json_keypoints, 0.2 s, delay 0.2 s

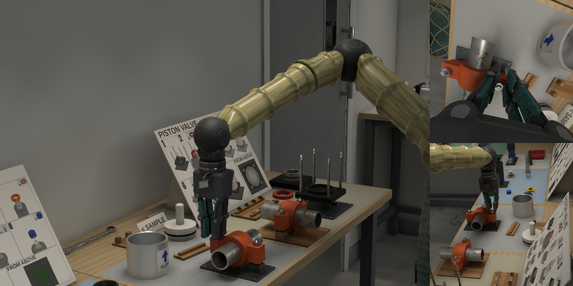R 674 -167 97, 0 1 -100, 97 -25 0, 16. Camera 168 1319 683, 31 -92 -23, -95 -31 -2
{"arm": {"points": [674.4, -168.5, 217.2, 656.8, -162.7, 97.3, 692.0, -171.9, 97.2]}}

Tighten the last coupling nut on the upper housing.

{"arm": {"points": [677.7, -169.3, 216.8, 669.9, -163.2, 96.8, 686.8, -173.9, 96.8]}}
